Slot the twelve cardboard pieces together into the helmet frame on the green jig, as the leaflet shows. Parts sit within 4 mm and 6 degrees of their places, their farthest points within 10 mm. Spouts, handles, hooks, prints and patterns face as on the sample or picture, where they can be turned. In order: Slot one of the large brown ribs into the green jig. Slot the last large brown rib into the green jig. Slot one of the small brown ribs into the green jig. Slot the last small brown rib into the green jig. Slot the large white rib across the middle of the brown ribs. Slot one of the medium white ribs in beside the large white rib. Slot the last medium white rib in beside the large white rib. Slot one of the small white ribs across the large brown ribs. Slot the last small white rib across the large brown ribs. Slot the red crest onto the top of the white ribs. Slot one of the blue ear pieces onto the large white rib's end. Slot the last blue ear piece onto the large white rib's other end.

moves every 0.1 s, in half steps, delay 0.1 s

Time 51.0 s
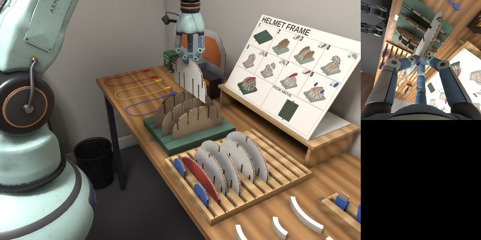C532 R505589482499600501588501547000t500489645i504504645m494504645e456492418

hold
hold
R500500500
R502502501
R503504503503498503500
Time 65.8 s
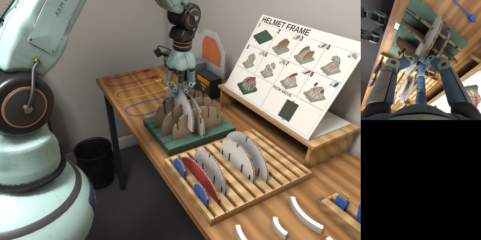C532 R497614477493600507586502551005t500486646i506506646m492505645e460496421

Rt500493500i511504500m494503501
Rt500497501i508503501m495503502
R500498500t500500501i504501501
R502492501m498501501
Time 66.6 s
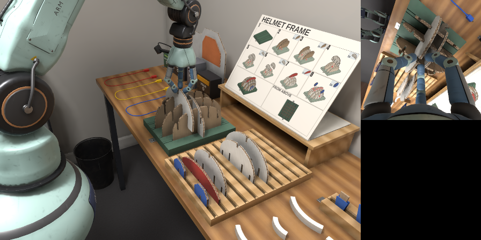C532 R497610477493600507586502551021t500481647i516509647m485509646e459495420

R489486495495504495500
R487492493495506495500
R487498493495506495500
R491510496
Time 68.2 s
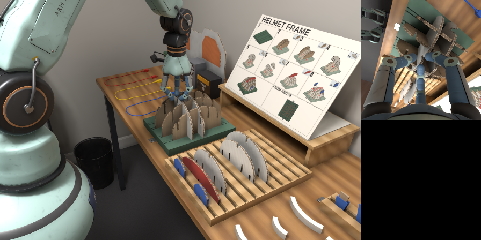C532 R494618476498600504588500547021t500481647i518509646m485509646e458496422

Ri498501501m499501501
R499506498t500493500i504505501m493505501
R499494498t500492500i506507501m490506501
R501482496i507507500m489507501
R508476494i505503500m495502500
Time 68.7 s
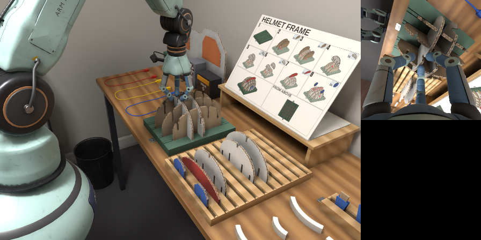C532 R494618475498600503588501547030t500476647i520512647m480512647e458496422

R514480487i502500500m499500500
R530490471m502499500
R549498455i499499500
R563500442
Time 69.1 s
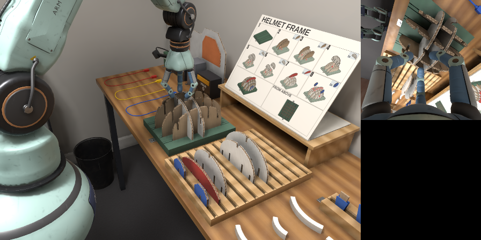C532 R497614472498600503588501547039t500473647i524514647m475514647e458494419

R571502434
R574502430499500498500
R574504432
R573504434
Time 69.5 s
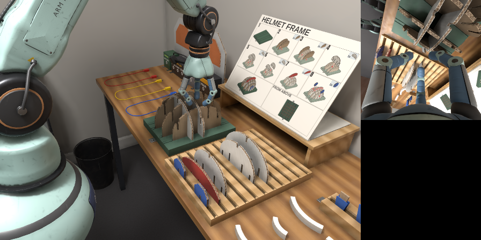C532 R512614458498600503588500547038t500473647i523514647m476514647e464495413

R575506433
R573508434497500497500
R571510434
R571510434
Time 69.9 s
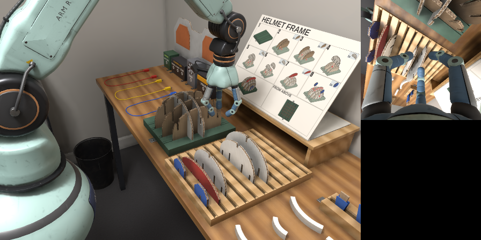C532 R529615444499600502588500547038t500473647i523514647m476514647e472498408

R563514440
R552516450
R539518463
R525518476
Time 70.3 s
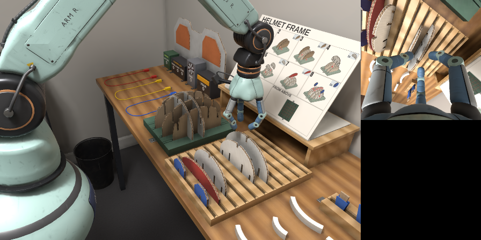C532 R543618431499600502588500547038t500473647i523514647m476514647e480502404

R516518486
R506512493
hold
hold
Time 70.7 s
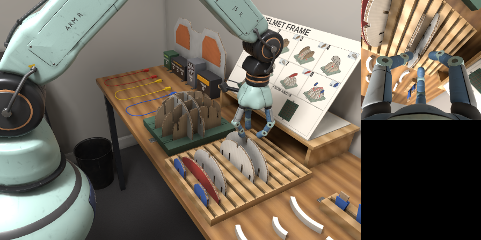C532 R547622427499600501588500547038t500473647i523514647m476514647e483505403

R499512502t500505500i495497500m505497500
R501524502
R502526501t500505500m505497499
R500524500t500505500i495497499m505497499
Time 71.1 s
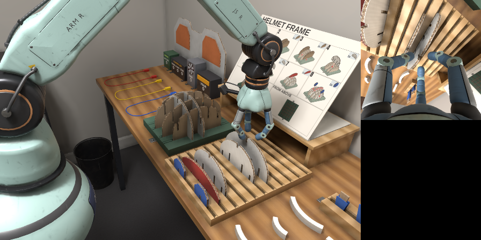C532 R547624427500600501588500547031t500477647i520512647m479512647e484507403

R500518500t500505500i495497500m505497500
R500510500t500505500i495497500
R500504500t500505500i496497500m504497500
Rt500505500i495497500m505497500
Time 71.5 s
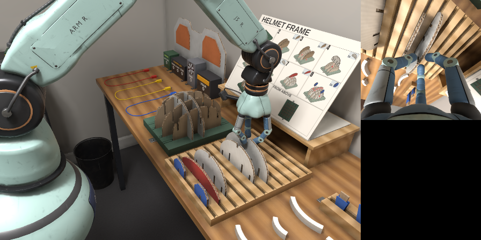C532 R547628427500600501588500547019t500483647i515509647m484509647e486509404

Rt500505500i495497500m505497500
Rt500505500i495497500m505497500
Rt500501500i495497500m505497500
R500498500t500499499i494496499m501499499
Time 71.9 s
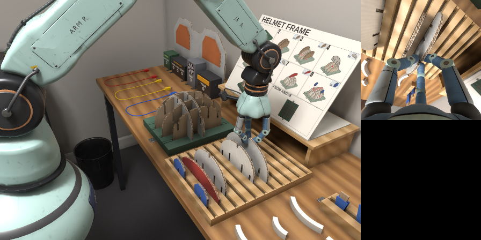C532 R547628427500600501588500547009t500487647i511507647m489507647e486509404

R500486500t500499499i494496499
R500472500t500509496i493495495m508495495
R500456500t500519491i481488485m521488486
R499442502t500523488i477486480m525486482
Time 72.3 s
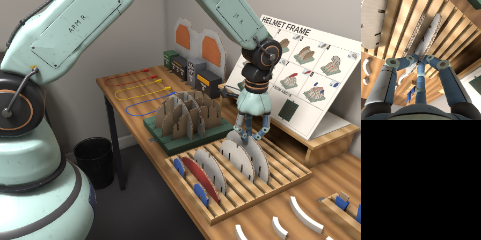C532 R547625427500600501588500547005t500486647i506504647m491505646e485507403

R493428511t500520489m522486484
R488414522i479486482
R481414534
R475416547
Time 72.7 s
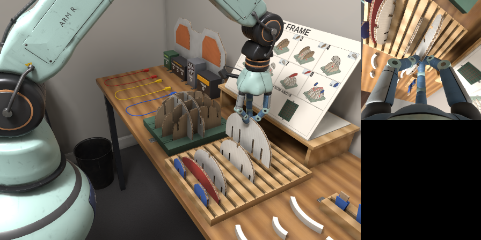C532 R546610429500600502588499547001t500489646i505505646m494505645e478500402

R467428562498500501500
R463440571t500521487i476484479m524485480
R459452578t500520488i477485481m523486482
R454462581t500519489i479486482m521487483
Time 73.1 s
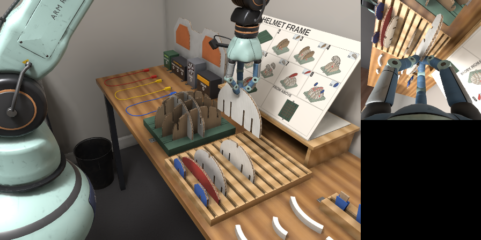C532 R537592444500600500588500547000t500489646i505504646m495505645e468494406

R453472585502500501500
R453480585t500521488i477485481m522486482
R452488587t500519488i478486482m521486483
R452496589t500519489
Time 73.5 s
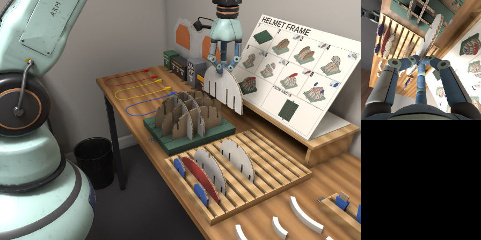C532 R528587461499600501588500547000t500489646i505504646m495505645e464493411

R452506587501500502500
R457512578
R467516564502500501500
R473520547
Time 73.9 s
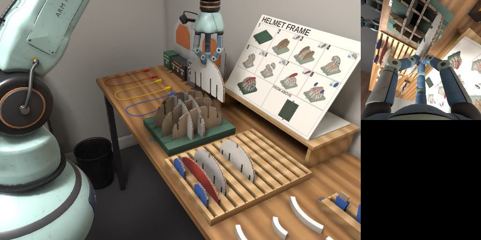C532 R518587479498600501588501547000t500489646i505505646m495505645e462496419

R484522531
R492522516
R497512505
hold
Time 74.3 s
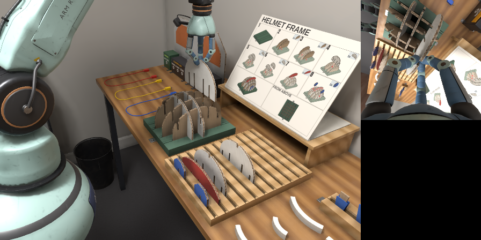C532 R514592487498600501588501547000t500489646i505505646m495505645e462499424

R500500500
hold
hold
R503504497503500503500
R504508493504500507500
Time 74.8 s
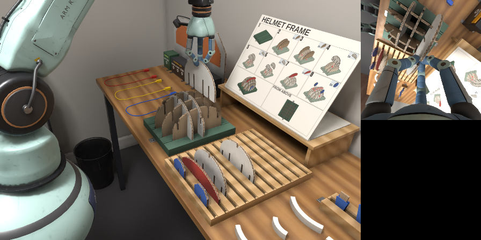C532 R513592487498600501588501547000t500489646i505505646m495505645e462499424

R503512495
R502514501501500502500
R499516502
R498518499
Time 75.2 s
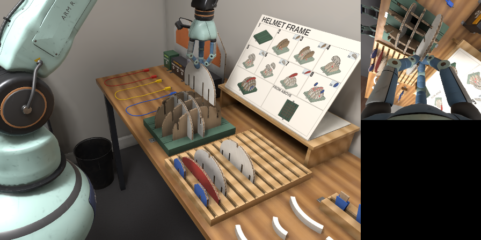C532 R514595486495600504588503547000t500489646i505505646m495505645e464500424

R501522498
R500526500
R500532500t500522487i476485479m524485480
R500534500t500524485i473483476m526483477
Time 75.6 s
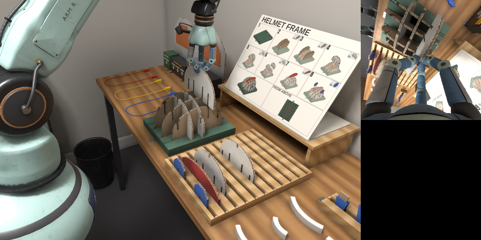C532 R514599486495600504588503547000t500489646i505505646m495505645e465501424

R500534500t500526483i471482472m529482474
R500534500
R500532500
R500532500
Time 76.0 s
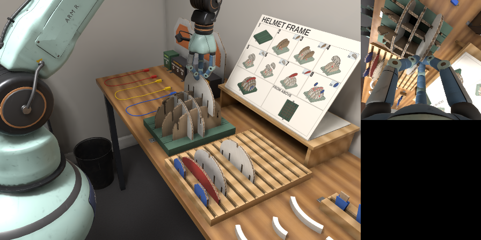C532 R514605486495600504588503547000t500490646i505505646m495505645e466504426

R500534500
R500532500
R500526500
R500518500
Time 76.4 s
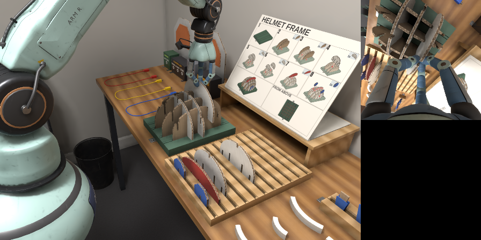C532 R514612486495600504588503547000t500490646i505505646m495505645e468506427

R500512500
hold
hold
hold
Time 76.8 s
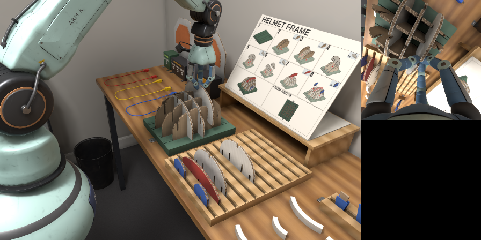C532 R514614486495600504588503547001t500489646i505505646m495505645e468507428

Rt500514492i484490488m516490488
Rt500499500i499500500m501500500
Rt500498500i502501500m498501500
Rt500496500i503502500m497502500
Rt500493500i508504500m493503500
Rt500492500i508503500m492503501
Rt500496500
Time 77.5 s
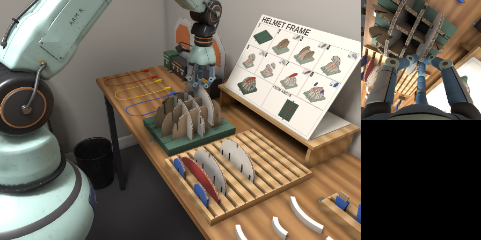C532 R514614486495600504588503547008t500485646i509507646m492507645e468507428

Ri504501500
R500496500m498501500
R502490501t500501500
R504480501m499500500
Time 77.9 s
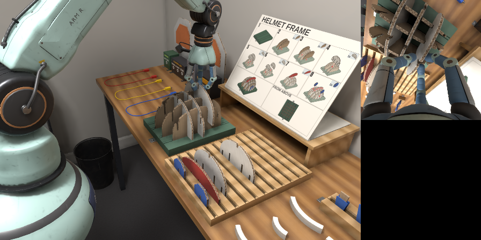C532 R514614486495600504588503547020t500481646i515509646m485509646e468507428

R502474501
R498474499
R491482496499500498500
R485490494499500496500
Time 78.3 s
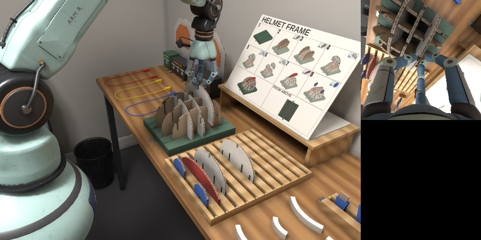C532 R514609486495600504588503547020t500481646i515509646m484509646e467505427

R483496495500500494500
R488504497
R494514498
R500522500
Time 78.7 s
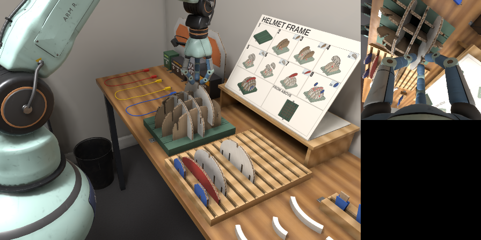C532 R511608485499600503588500547020t500481646i515509646m484509646e464502426

R502524501
R500526500
R500526500i501501501
R500528500m499501501
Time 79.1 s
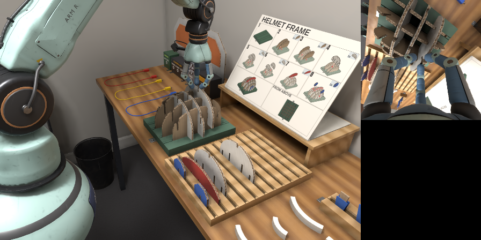C532 R511612485499600503588500547020t500481646i515509646m485509646e465503427

R501530498
R501526498
R500520500i502501501
R500514500m498501501
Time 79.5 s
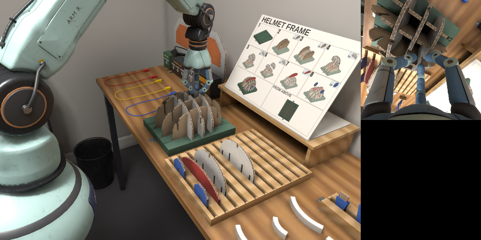C532 R511617485499600503588500547020t500481646i516509646m485509646e467505428

R501510498i500501501
Rm496501502
hold
Rm495501502
R501500498t500492500i507506501m486507502
R501488498i509507501m485507502
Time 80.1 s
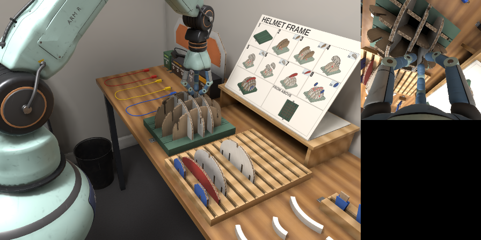C532 R511618485499600504588499547021t500481646i517509647m485509646e467506428

R503476495i509507500m487507501
R504468491i503502499m498501499
R510474476i499499499m503499499
R521484452
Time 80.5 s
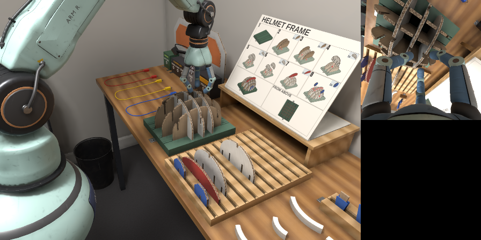C532 R512614484499600503588500547043t500474646i525516647m472516648e466504427

R530494431
R538502417m502499500
R541506414498500499500
R542510412
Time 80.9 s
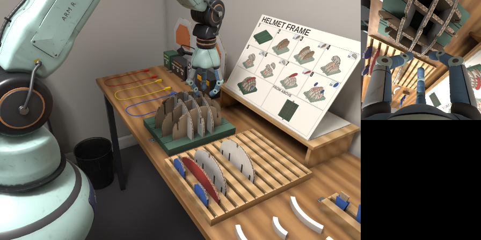C532 R519612468499600503588500547038t500473646i524514647m476514647e468499417

R539512413
R540516411499500498500
R541518414
R541520416498500499500
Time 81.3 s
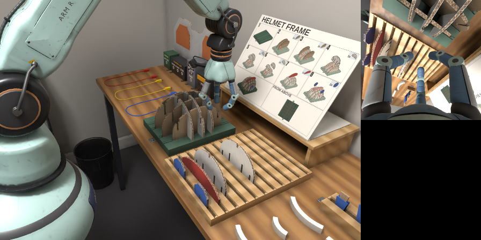C532 R527615451499600503588499547038t500473646i524514647m477513647e471498411

R538522417
R535524422498500499500
R530526431
R522524446
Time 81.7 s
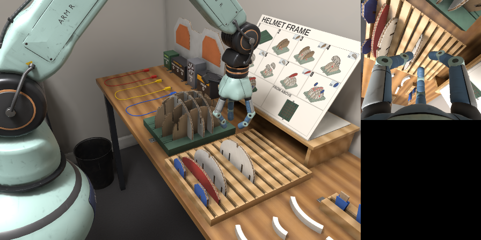C532 R536619433500600502588499547038t500473646i524514647m477513647e477500404

R516524463
R509522480
R505516489
hold
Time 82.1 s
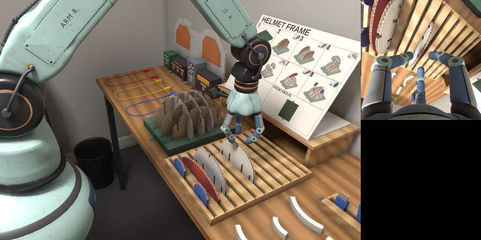C532 R540625424500600502588499547038t500473646i524514647m477513647e481502401

hold
hold
R500512500t500504500i496497500m505497500
R500524500
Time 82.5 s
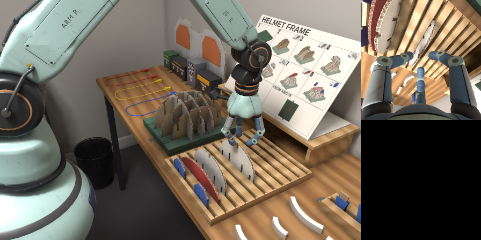C532 R540626423500600502588499547038t500473646i523514647m477513647e481503401

R500528500t500504500i496497500m505497500
R500524500t500504500i496498500m505497499
R500518500498500499500t500504501i496498500m505497500
R500510500t500504500i496498500m505497500
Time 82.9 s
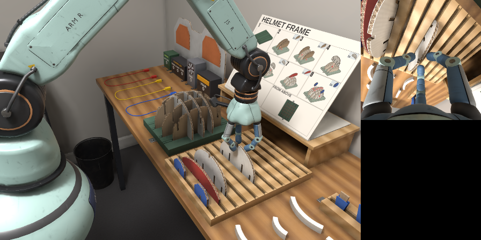C532 R540631423500600501588499547026t500479646i519511647m483510647e484506402

Rt500505500i496498500m504498500
R500502500t500505500i496497500m505497500
Rt500505500i496497500m505497500
Rt500505500i495497500m505497500
